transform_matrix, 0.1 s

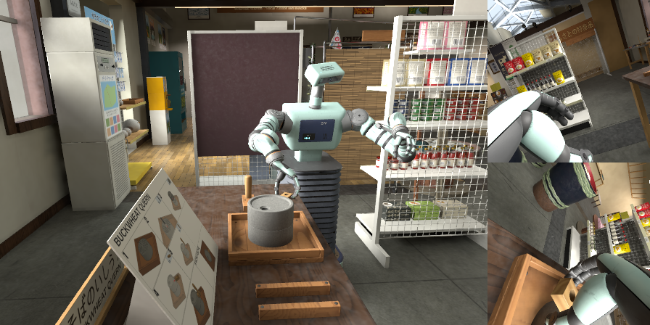R 773 -299 115, 29 -20 -94, 57 82 0, 48, tips 12 9 105, 18 70 105, 3 70 105. L 618 202 202, 44 -37 -82, -90 -25 -37, 47, tips 13 -9 104, 17 -69 105, 3 -69 105. Base. Camera 1798 -519 517, -96 7 -26, 8 100 -2
right matrix: -0.769 0.568 0.293 0.773 0.532 0.823 -0.198 -0.299 -0.354 0.004 -0.935 0.115; gripper: 0.048; thumb: 0.012 0.009 0.105; index: 0.018 0.070 0.105; middle: 0.003 0.070 0.105
left matrix: 0.067 -0.897 0.437 0.618 -0.896 -0.247 -0.370 0.202 0.440 -0.367 -0.820 0.202; gripper: 0.047; thumb: 0.013 -0.009 0.104; index: 0.017 -0.069 0.105; middle: 0.003 -0.069 0.105
base: 0.000 0.000 0.000

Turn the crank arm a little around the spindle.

right matrix: -0.786 0.519 0.335 0.763 0.479 0.855 -0.200 -0.315 -0.391 0.003 -0.921 0.115; index: 0.017 0.070 0.105
left matrix: 0.066 -0.896 0.438 0.618 -0.896 -0.246 -0.369 0.202 0.439 -0.368 -0.820 0.203; thumb: 0.013 -0.009 0.105; index: 0.018 -0.069 0.105
base: 0.000 0.000 0.001
